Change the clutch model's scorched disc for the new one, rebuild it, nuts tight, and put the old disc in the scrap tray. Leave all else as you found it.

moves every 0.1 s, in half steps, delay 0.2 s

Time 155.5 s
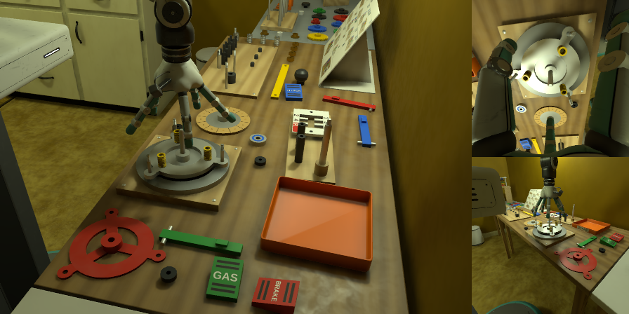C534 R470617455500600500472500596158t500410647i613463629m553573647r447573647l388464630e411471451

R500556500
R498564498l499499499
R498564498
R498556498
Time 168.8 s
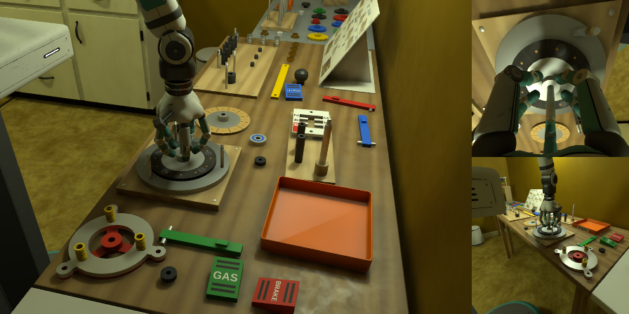C534 R471635456500600500471500596038t500469646i524492645m515521645r485520645l476492645e425481452

R498512500t500501500i503499501m502503501r498503501l497499501
Ri506498502m504505502
R498502498t500497502i508498503m505507503r495506503l492497503
Ri504499501m502503501r498503501l497499501
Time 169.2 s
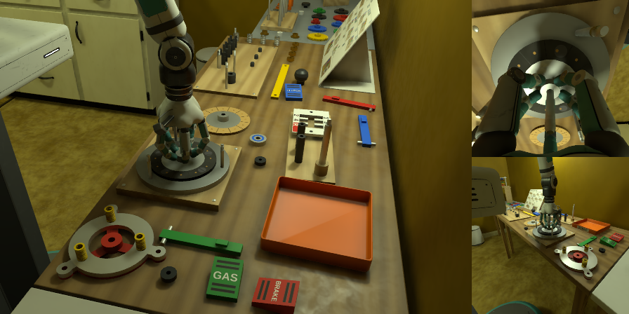C534 R471638456500600500471500596039t500471645i525491646m516522646r484522645l475492645e426483452

Ri501500500
Rt500501500i498501500m499498500r501499500l501501500
Rt500504500i494502500m497496500r503496500l505502500
Rt500508500i492503500m495493500r505493500l508502500
Rt500510500i490503500m494491500r506491500l510503500
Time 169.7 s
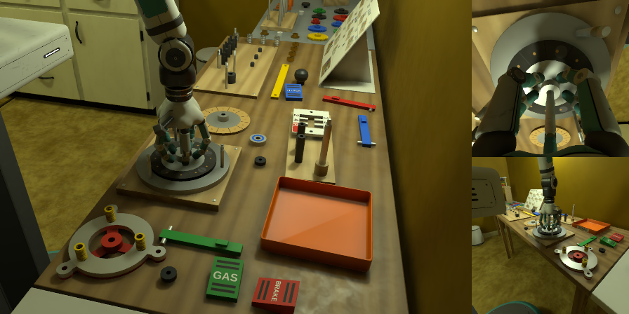C534 R471638456500600500471500596041t500472646i527491647m517523647r483523647l473491647e426483452

Rt500510500i495502500m497496500r505494500l505501500
Rt500499500i499500500m498498500r500500499l501500500
Rt500504497i491503496m495493496r505493496l508502496
Rt500510494i484505492m491487492r509487492l515505492
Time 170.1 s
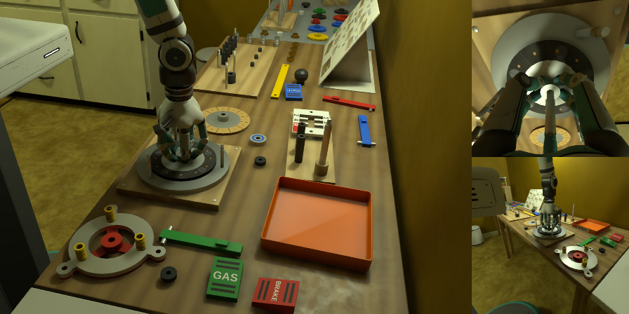C534 R471638455500600500471500596030t500477647i522493648m513518648r486519647l478493647e426483452

R498496500t500514493i480506489m489484489r512483489l519506489
R498480498r512485489
R498460498r512485490
R498438498
R498420498i481507489
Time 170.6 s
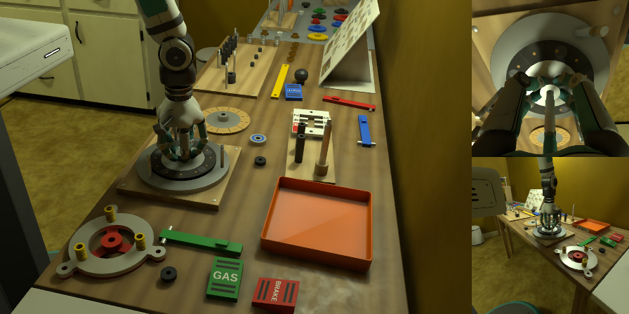C534 R471635456500600500471500596027t500479646i521493647m512517647r487517646l479494646e424481452

R498412498
R498414498
R506426496
R517442489
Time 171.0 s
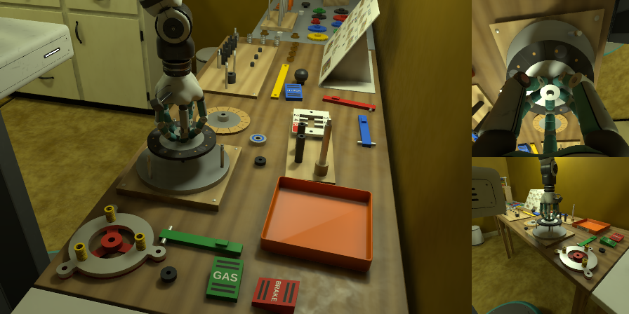C534 R470619455500600500471500596027t500479646i521493647m512517647r487517646l479494646e411471450

R541458474
R564470458
R577482450m489486490r512486490l518504490
R583490445500502500500
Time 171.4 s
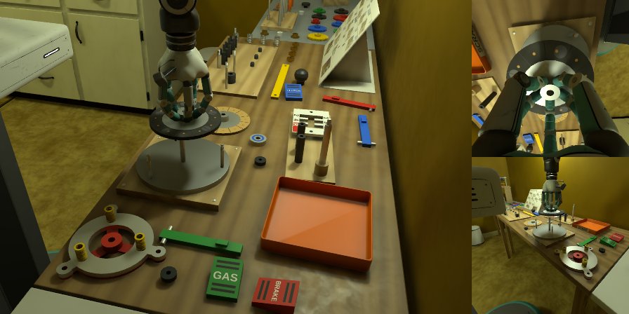C534 R477608452500600500471500596027t500479646i521493647m512517647r487517646l479494646e409470448

R583494445
R583496445
R585496445
R585496445
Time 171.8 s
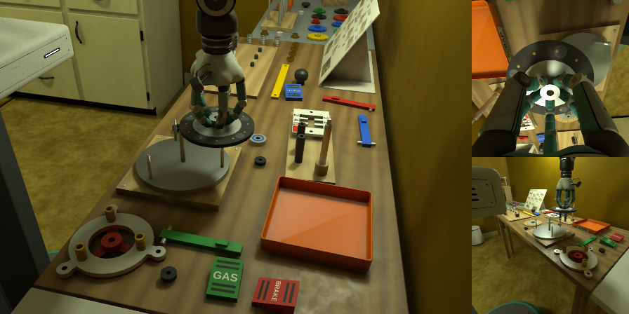C534 R499606438499600500472499596027t500479646i521493647m512517647r487517646l479493646e421478443

R585494445
R583494445
R583496445
R585500445
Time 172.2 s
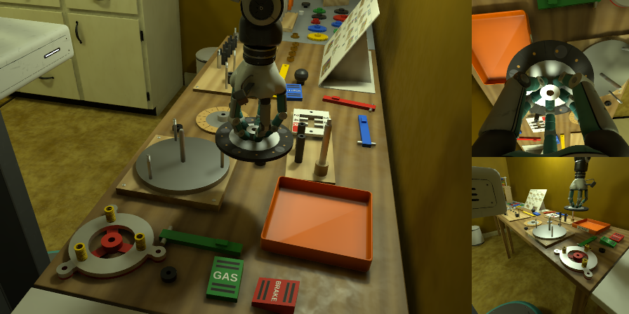C534 R518606426499600500472499596027t500479646i521493647m512517647r487517646l479493646e432490438

R585508447
R579520450
R566544458
R548564469
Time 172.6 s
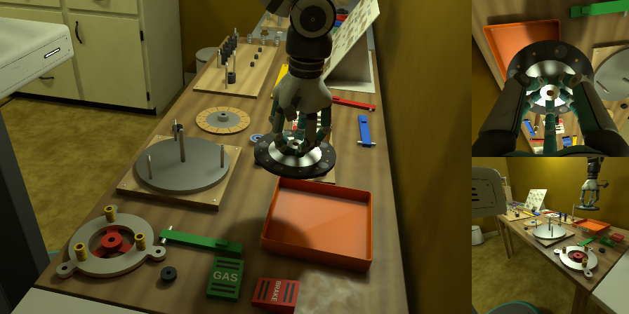C534 R535608416499600500472499596027t500479646i521493647m512517647r487517646l479493646e444509432

R525578483
R508580494
R500564498
R498542498
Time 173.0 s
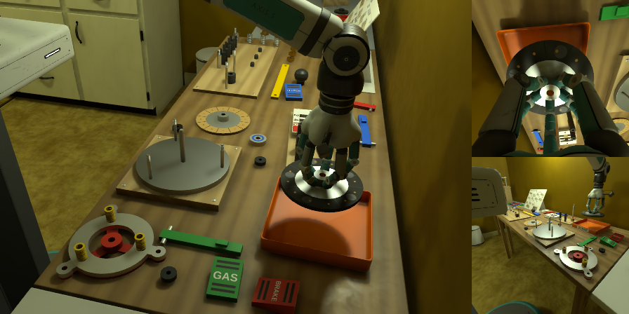C534 R544627411499600500472499596027t500479646i521493647m512517647r487517646l479493646e450529430

R496520498i481507488l518503490
R498502500
hold
hold
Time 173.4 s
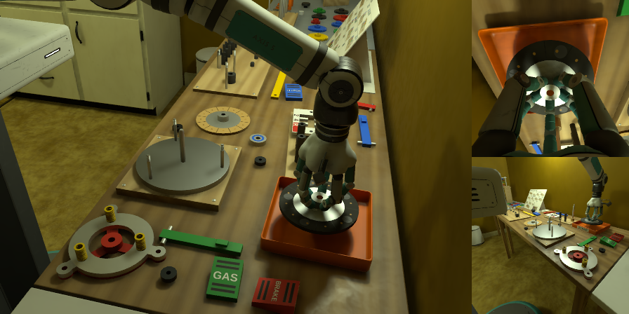C534 R544634411500600500472500596027t500479646i521493647m512517646r487517646l479493646e451533429

hold
hold
R498512498
R500530498
R498542498
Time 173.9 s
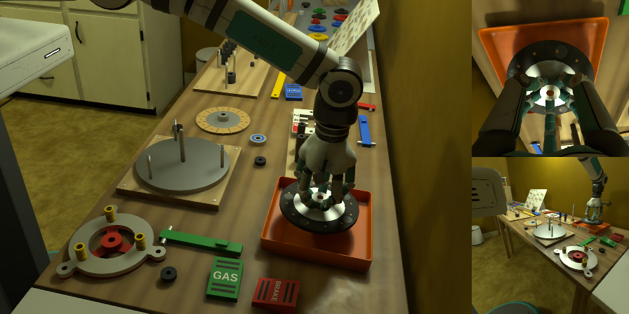C534 R544635411500600500472500596027t500479646i521493647m512517646r487517646l479493646e451534429

R498540498
R496532498
R496520500t500513493i481507489r513487491
R496506500
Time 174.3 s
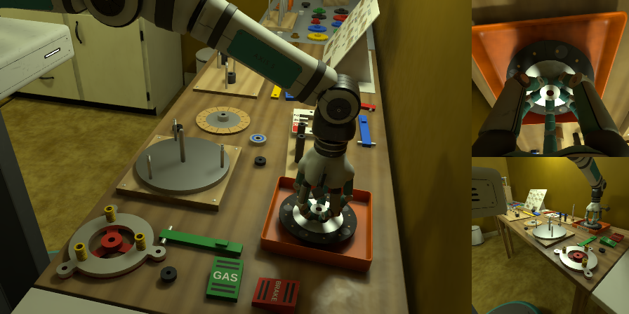C534 R544644411500600500472500596027t500479646i521493647m512517646r487517646l479493646e452542429

R498498500
hold
hold
Rt500510495i485505492m492489493r510490493l514502493
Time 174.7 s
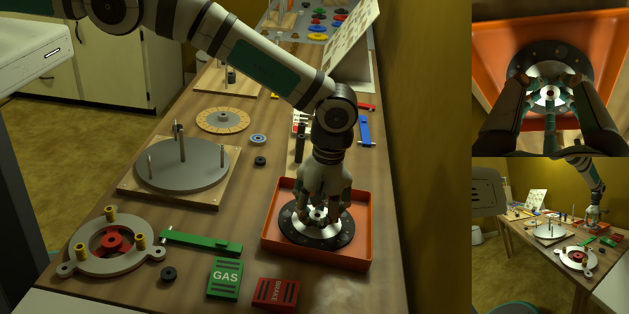C534 R544645411500600500472500596027t500479646i521493647m512517646r487518647l480493646e452543429

Rt500503499i495502498m497496498r503496498l505501498
R496498498t500499500i501500500m500501500r500501500l499500500
hold
Rt500499500m500500499r500501500
R496496498i501500500m500500499l500499500
R496480498t500497500i503499500m502502500r499502500l498499500
R496460500t500493499i507498499m505506500r496505499l494497499
R493434510t500490499i509497499m506508500r495508499l490497499
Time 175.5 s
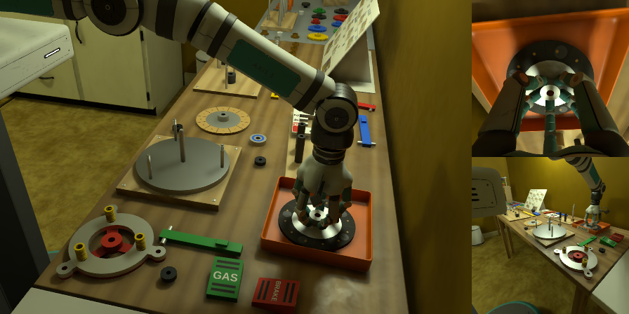C534 R544645411500600500472500596031t500477647i523493647m513519646r485520647l477493647e452542429

R487420523t500491500i508497500m506508500r495507500l491497500
R475426547500502500500
R464446572
R457466588
